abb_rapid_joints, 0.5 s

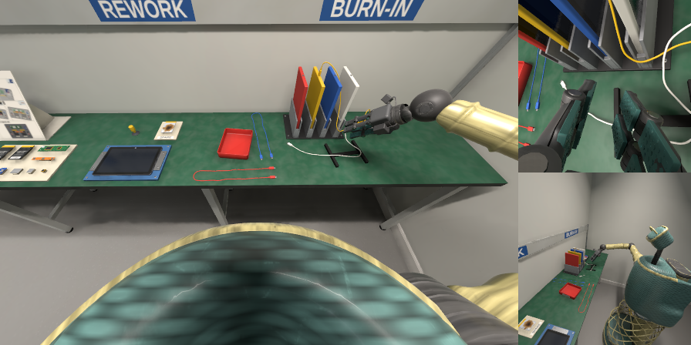R joints 127 84 52 121 -79 -46 -133, 665 -376 148, 46 47 -75, -11 -81 -57, 32. Torso joints 550. Base. Camera 123 -2 609, 58 0 -81, 0 -100 0
MoveAbsJ [126.5,84.1,51.9,121.4,-79.2,-46.2,-132.8], vmax, fine, tool0;
g_MoveTo 31.7;
Set_torso [550.4];
Set_base [0.0,0.0,0.0];

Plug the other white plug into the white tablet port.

MoveAbsJ [119.4,74.5,51.4,126.6,-96.3,-29.4,-141.8], vmax, fine, tool0;
Set_torso [549.0];
Set_base [0.1,0.0,0.0];
